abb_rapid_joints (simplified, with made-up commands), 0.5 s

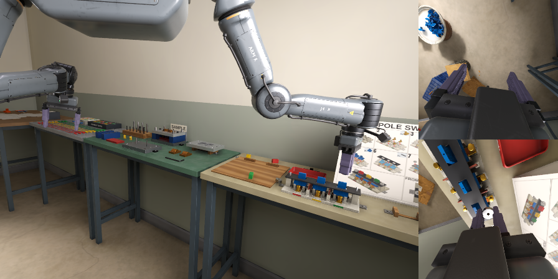R joints 4 23 92 69 -72 -95 -64, 130 -715 100, 1 0 -100, 70 -72 1, 23. L joints -23 15 3 129 14 -101 12, 314 358 177, 10 20 -97, 38 -91 -15, 94. Torso joints 608. Base. Camera -573 -210 334, 98 -4 -21, -3 -100 5
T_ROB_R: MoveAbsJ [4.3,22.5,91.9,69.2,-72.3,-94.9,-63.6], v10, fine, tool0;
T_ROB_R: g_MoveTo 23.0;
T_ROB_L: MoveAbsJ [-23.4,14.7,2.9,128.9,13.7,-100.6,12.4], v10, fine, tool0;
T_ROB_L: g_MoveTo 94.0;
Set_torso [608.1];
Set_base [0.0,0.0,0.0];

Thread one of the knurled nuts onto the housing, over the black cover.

T_ROB_R: MoveAbsJ [-2.4,23.7,93.6,66.2,-66.9,-89.1,-88.8], v150, fine, tool0;
T_ROB_R: g_MoveTo 0.1;
T_ROB_L: MoveAbsJ [-23.3,14.8,2.9,129.0,13.7,-100.7,12.5], v10, fine, tool0;
